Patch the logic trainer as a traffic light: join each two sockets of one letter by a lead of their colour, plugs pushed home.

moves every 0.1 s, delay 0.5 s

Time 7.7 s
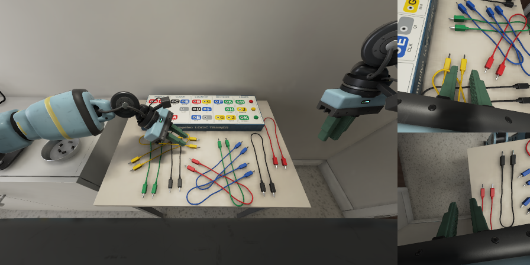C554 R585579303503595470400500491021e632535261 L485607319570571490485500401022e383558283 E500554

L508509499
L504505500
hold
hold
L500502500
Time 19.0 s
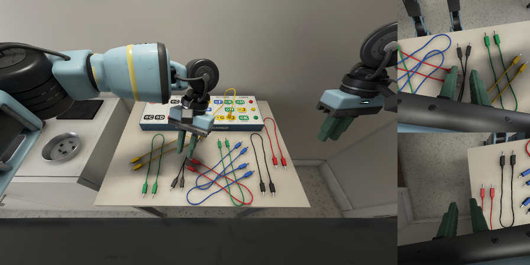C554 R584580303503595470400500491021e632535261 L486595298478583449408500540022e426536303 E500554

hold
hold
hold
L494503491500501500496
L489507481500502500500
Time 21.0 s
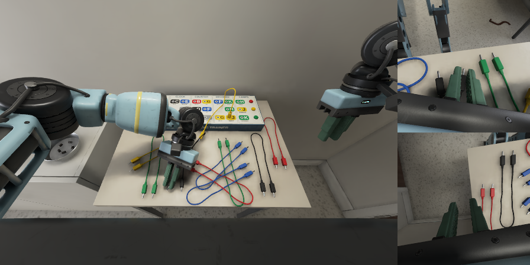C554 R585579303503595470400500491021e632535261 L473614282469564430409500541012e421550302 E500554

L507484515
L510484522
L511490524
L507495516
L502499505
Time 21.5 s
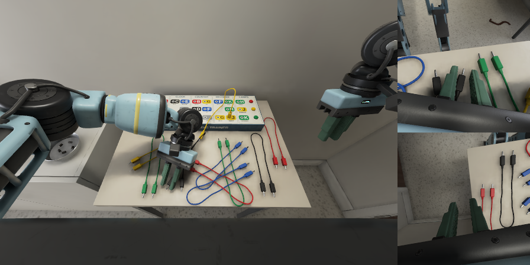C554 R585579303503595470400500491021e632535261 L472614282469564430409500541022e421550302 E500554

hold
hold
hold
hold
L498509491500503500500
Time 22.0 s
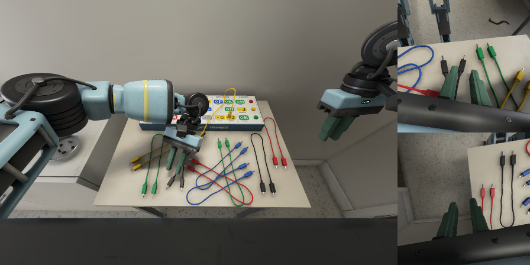C554 R584579303503595470400500491021e632535261 L477609292469564430409500541022e426548302 E500554

L496517484500507500500e501506499
L495519484e500507499
L495514488500502500500e498506499
L496508494
L498505497499500500478
hold
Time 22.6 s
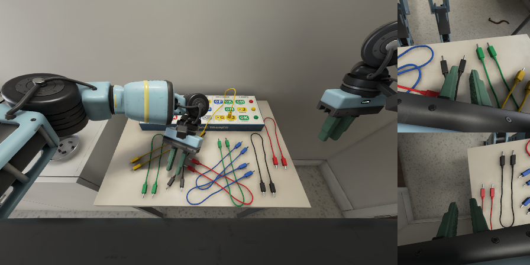C554 R584579303503595470400500491021e632535261 L476610290468565431410500543022e426549302 E500554

L499505496500500500500
L500505496
hold
hold
L499495498504499497500
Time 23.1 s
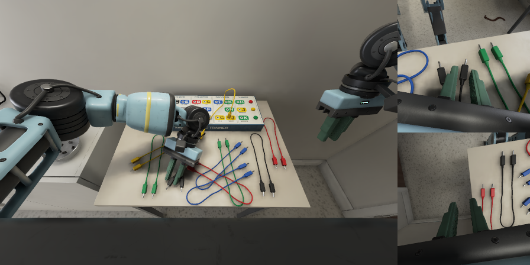C554 R584580303503595470400500491021e632535261 L475616286464564433412500547015e426551302 E500554

L498485501510499494500
L495475508514498493500
L493471513515497492500
L491473519516497492500e470469493
L489477524517498492500e471472491
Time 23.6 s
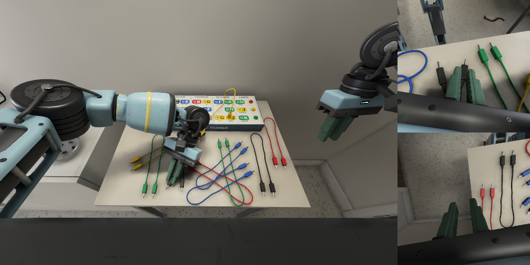C554 R584580303503595470400500491021e632535261 L475615286464565433412500547011e426551302 E500554

L487483526516498492500e471478489
L486486528517497492500
L486490530517497493500
L486492530517497493500
L485492530517497493500
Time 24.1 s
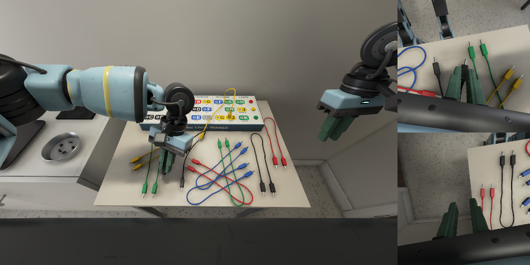C554 R585580303503595470400500491021e632535261 L471602292477585453410500544011e413538300 E500554

L485492530518497493500
L485493530518498493500
L485493530517498493500
L485492531517497493500e479497484
L486492531518497494500
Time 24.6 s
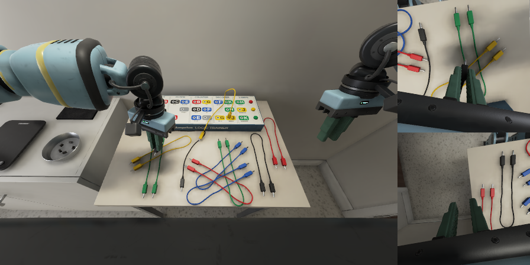C554 R584580304503595470400500491021e632535261 L463596308492598481408500539011e398530294 E500554

L486492530518497494500
L485492530518497494500
L485495530518497494500
L485497530518497494500
L486503529518497495500
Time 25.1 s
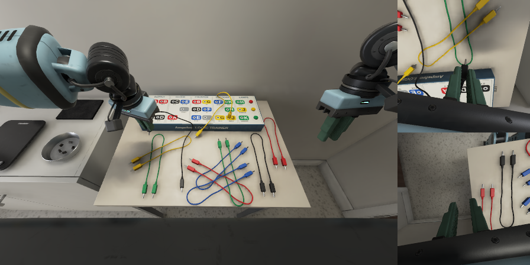C554 R585580303503595470400500491021e632535261 L455592325505599514406500534011e384528285 E500554

L487510526517498495500
L492518517514498496500
L496521507510499497500
L500514501506500498500
hold
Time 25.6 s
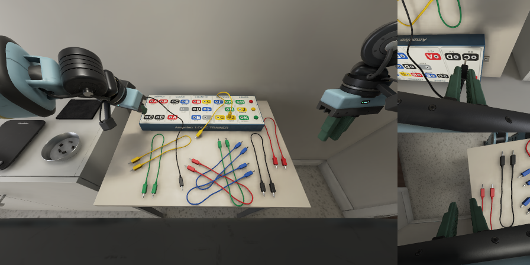C554 R585580303503595470400500491021e632535261 L447589341514588546404500529011e375531277 E500554

hold
hold
L500505500
L500509499e502499502
L500510499e502500502
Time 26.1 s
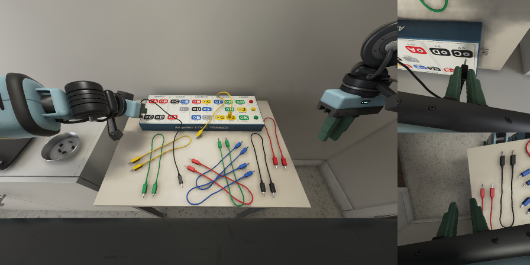C554 R585580303503595470400500491021e632535261 L445597347518576563404500527011e370540273 E500554

L500507500e501503501
L500505500
hold
hold
L500507500
L500512501499500500500
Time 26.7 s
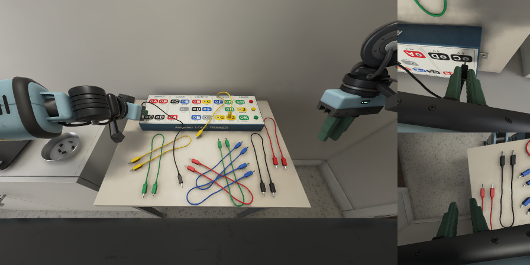C554 R585580303503595470400500491021e632535261 L445600347518576563404500527011e371540274 E500554

L500515501498500500500
L500516501
L500516501
L500513501
L500505501
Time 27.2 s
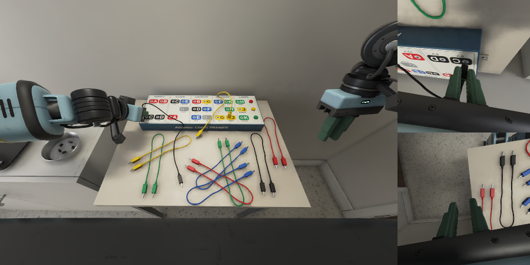C554 R584579303503595470400500491021e632535261 L444601347518576563404500527011e371541274 E500554

L500500500499499500500
L500498500
L500498500500500500500
hold
hold
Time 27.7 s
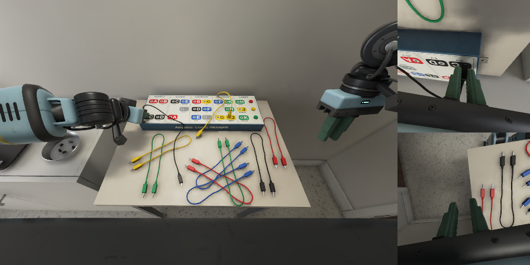C554 R584580303503595470400500491021e632535262 L444603347518576563404500527011e371542274 E500554

L500498500500500500511
hold
hold
hold
L499499499499500500500
L498492496495500502500
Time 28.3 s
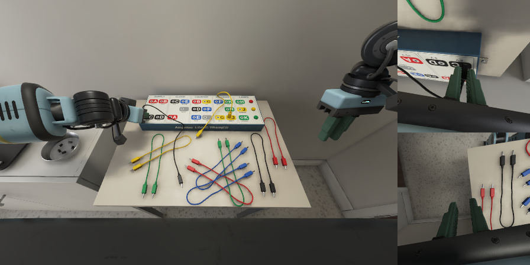C554 R585579303503595470400500491021e632535261 L444603347517576562404500527011e371542274 E500554

L498483492490499503500
L500477488486497503500
L501476485484495504500
L504479481483494504500e512478511
Re500499501 L508482478483494503500e514479511
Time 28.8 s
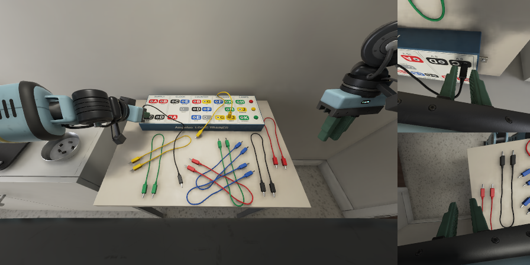C554 R585579303503595470400500491021e632535261 L444602346517577561404500527022e371541274 E500554

L511488477483493503500
L514493476483493503500
L517496477483493502500
L518501477483493502500
L519504477483494501500
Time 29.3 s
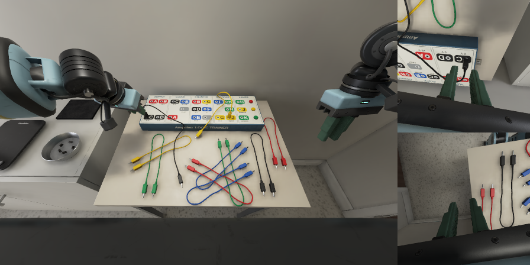C554 R584580303503595470400500491021e632535261 L445590339508592539402500519022e374532277 E500554

L520505478483494501500
L519505478483493500500
L519505478483493500500
L519505478483493499500
L520505478483493499500e515505510
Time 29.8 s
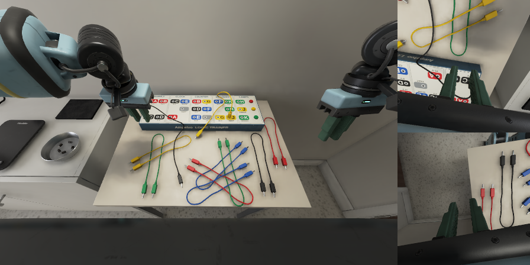C554 R584579303503595470400500491021e632535261 L453587326500600509400500506022e384525285 E500554

L519505478484493498500
L519506478484493498500
L518508478483493498500
L518509479483493497500
L517513480484494496500
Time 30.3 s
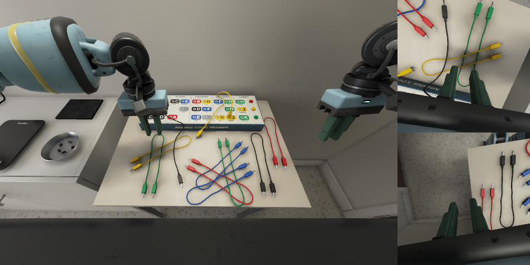C554 R584579303503595470400500491021e632535261 L464590313502597477400500493022e394528292 E500554

L515516481484494496500
L512520484484493496500
L509524487484493495500
L505524491486494495500e502526499
L503521494489496497500e503519499
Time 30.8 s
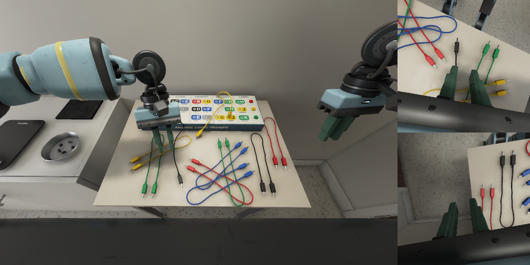C554 R584579303503595470400500491021e632535261 L474594302510585449402500480022e400535296 E500554

L501512497494498498500
L500505499
hold
hold
L504510492
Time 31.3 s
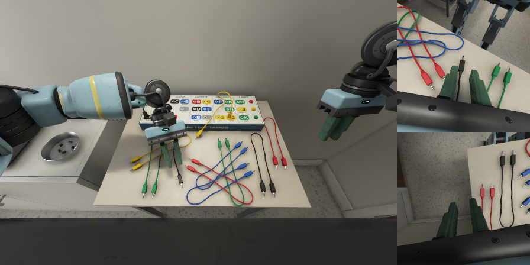C554 R584579303503595470400500491021e632535261 L479605294523567429405500469022e402549296 E500554

L507519484
L506520483
L504515488
L502508494
L501502498
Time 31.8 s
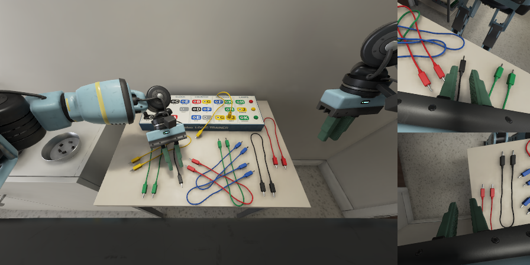C554 R585580303503595470400500491021e632535261 L480608294525564427405500468022e402552296 E500554

L501502498501501500478
hold
L501502499500500500500
hold
hold
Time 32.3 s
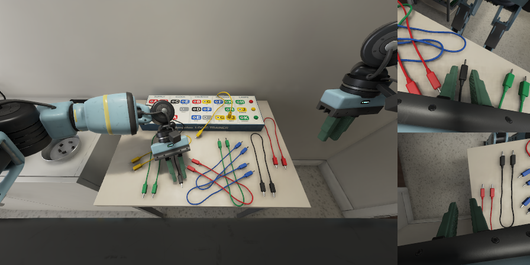C554 R585580303503595470400500491021e632535261 L482615288525564427405500468022e403557295 E500554

hold
L501491502505500501500
L500480505510500503500
L498471512514500505500e496466503
L497469519516501506500e499462503
L496472528517501506500e502465502
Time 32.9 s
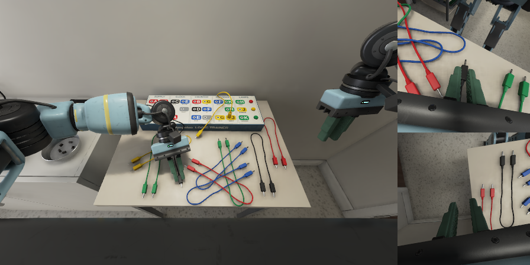C554 R584580303503595470400500491021e632535261 L482615287524564427405500469011e403557295 E500554

L495478533518501506500e503470501
L494485537518501506500e505474501
L493490539518501506500
L494492540518501505500
L494493540518501505500
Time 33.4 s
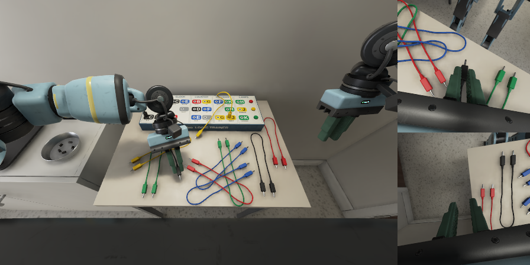C554 R585579303503595470400500491021e632535261 L481605292519579441405500469011e401544296 E500554

L493493540518501506500
L493493539518501506500
L494493539519501505500e508484500
L494493539519501505500
L494493539518501505500
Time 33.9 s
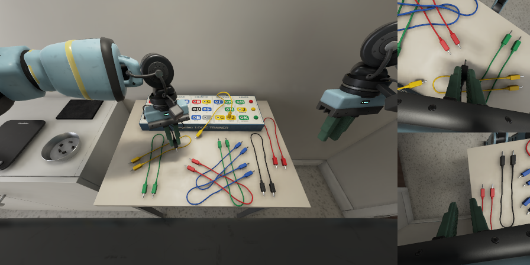C554 R584580303503595470400500491021e632535261 L478597312509595470404500471011e404532297 E500554

L494493540518500505500
L494493540518500505500
L494493540518501505500
L494495539518501505500
L494497539519501505500e509497502
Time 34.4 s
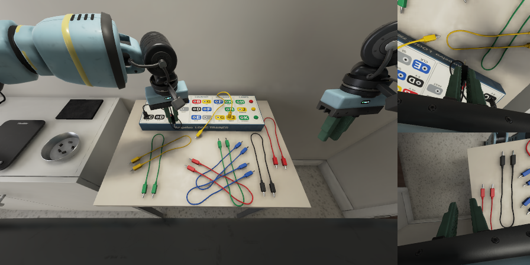C554 R584579303503595470400500491021e632535261 L475593334499600504404500472011e408524297 E500554

L494503538519501505500e508500502
L495510534518501504500
L496519521514501503500
L499522509509500502500
L500515502505500501500
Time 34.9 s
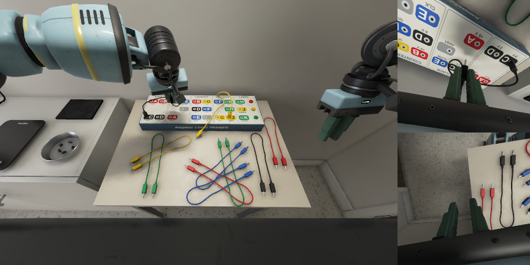C554 R584579303503595470400500491021e632535261 L471589356490592537404500474011e412521298 E500554

hold
hold
hold
hold
L499505500
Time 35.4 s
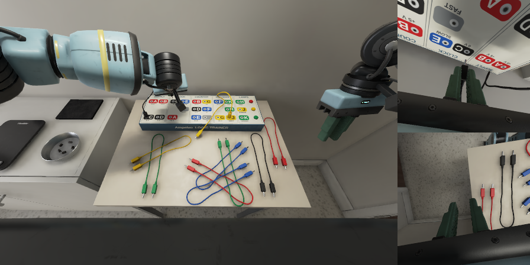C554 R585580303503595470400500491021e632535261 L469595370484578561403500475011e416525299 E500554

L499509500
L499510500
L500508500
hold
hold
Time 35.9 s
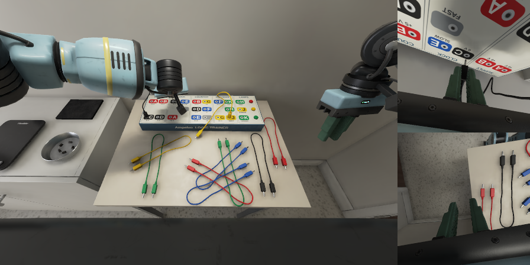C554 R584579303503595470400500491021e632535261 L469597370484577562403500475011e416526300 E500554

hold
hold
L499507500
L499512500
L499514500498500500500
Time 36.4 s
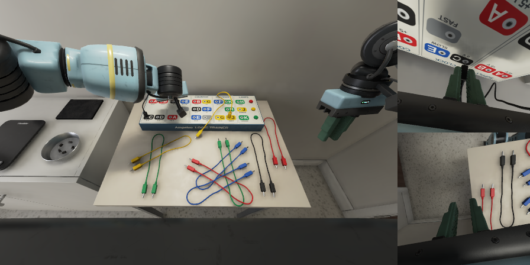C554 R584580303503595470400500491021e632535261 L469600370484576563403500475011e416528300 E500554

L499516501
L499514501
hold
L499506500498500500500
L499500500499500500500
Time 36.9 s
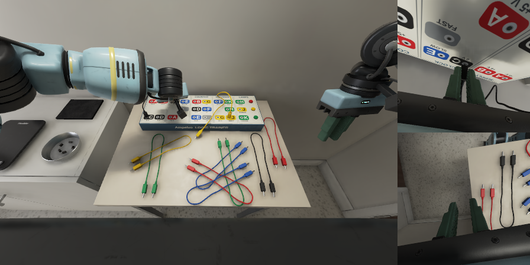C554 R584579303503595470400500491021e632535261 L469602371484576563403500475011e416529301 E500554

L499499499
L500498500
hold
hold
L500498499500500500511
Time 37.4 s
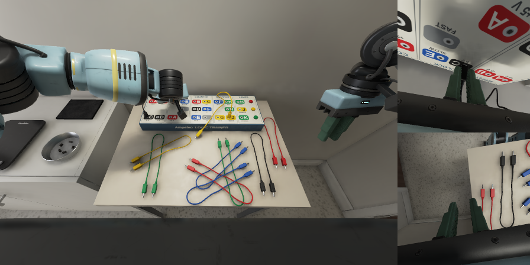C554 R584580303503595470400500491021e632535261 L469603370484576563403500475011e417530301 E500554

hold
hold
L500501500
L500499500499500500500
L501488494495501499500
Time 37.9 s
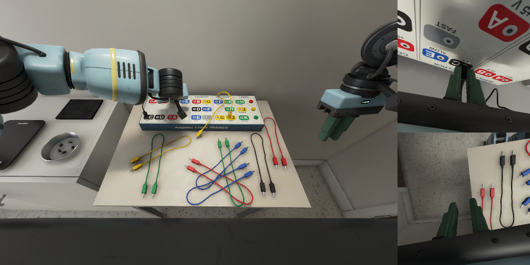C554 R584579303503595470400500491021e632535261 L469603370484577562403500475013e417529300 E500554

L503476489491504498500
L506472485489509498500
L509475483488513498500
L512479482488514499500
L515483480489515499500
L518488479489515500500
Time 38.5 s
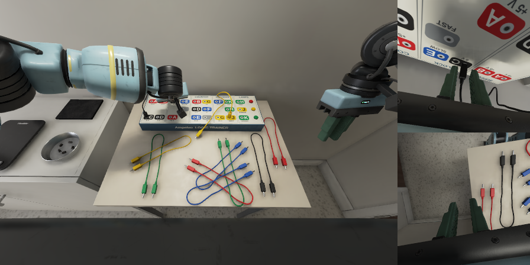C554 R584580303503595470400500491021e632535261 L469600369485579560403500476022e416528300 E500554

L520492479488515501500
L522496479488515501500
L522500478489514502500e512500503
L523502478489515502500e516500504
L523503479489515503500
